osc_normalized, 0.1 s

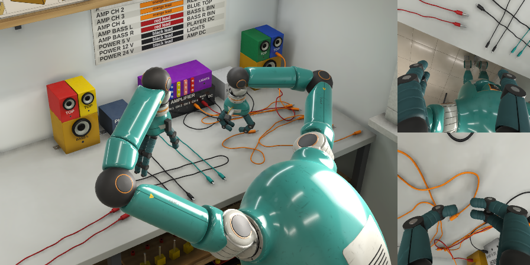R 437 -333 54, 7 -16 -98, 98 20 4, 21, tips 0 -19 129, 12 18 131, -12 18 130. L 372 167 258, 0 0 -100, 0 -100 0, 126, tips 0 75 145, 12 -74 147, -12 -74 147. Base. Camera -484 1176 1231, 48 -67 -56, -81 -59 2

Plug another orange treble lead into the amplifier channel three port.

[0.023, -0.107, 0.025, -0.002, 0.010, 0.000, 0.67, 0.000, 0.000, 0.000, 0.000, 0.000, 0.000, 0.000, 0.000, 0.000, 0.000, 0.000, 0.000, 0.000, 0.000, 0.000, -1.00, 0.000, 0.000, 0.000, 0.000, 0.000, 0.000, 0.000, 0.000, 0.000, 0.000, 0.000, 0.000]
